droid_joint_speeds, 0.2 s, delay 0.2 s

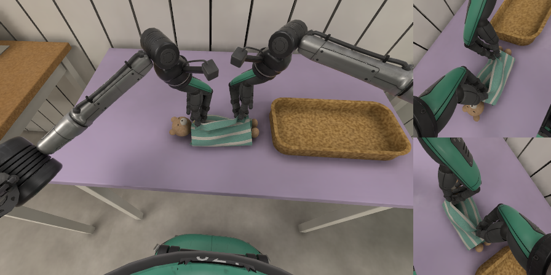R joints 78 36 -79 93 79 -72 24, 484 -49 81, -42 -3 -91, 74 57 -36, 0, tips 14 38 125, 20 50 126, 5 50 126, -13 47 122, -28 49 109. L joints 47 30 -44 106 54 -91 25, 453 57 81, -38 -1 -93, -81 49 33, 0, tips 14 -38 126, 21 -50 126, 4 -48 126, -12 -47 122, -27 -49 110. Torso joints 240. Base. Camera 131 7 498, 54 6 -84, 9 -100 -1

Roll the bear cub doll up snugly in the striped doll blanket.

[-0.04, -0.06, -0.01, -0.12, -0.08, 0.10, -0.08, 1.00, -0.002, -0.022, 0.007, 0.002, 0.021, 0.008, -0.004, 0.015, 0.002, -0.003, 0.018, 0.003, -0.003, 0.015, 0.003, 0.03, -0.04, 0.01, -0.16, 0.01, 0.07, -0.11, 1.00, -0.001, 0.024, 0.010, 0.004, -0.024, 0.007, 0.000, -0.022, 0.008, -0.003, -0.018, 0.003, -0.003, -0.015, 0.000, 0.000, 0.000, 0.000, 0.00]
